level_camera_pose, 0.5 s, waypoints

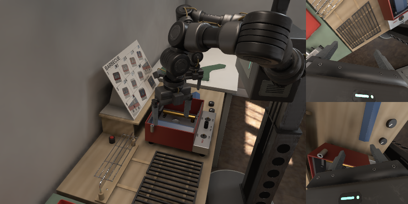R 238 702 1264, 0 100 -1, 97 1 23, 76. L 72 501 693, 0 100 0, 92 0 40, 110. Base. Camera 859, 1 53 85, 100 -2 0
R559675566500600499597501523076 L518625423500600500592500540110 B500500500

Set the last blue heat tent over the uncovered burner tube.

R573695588500600500599500483076
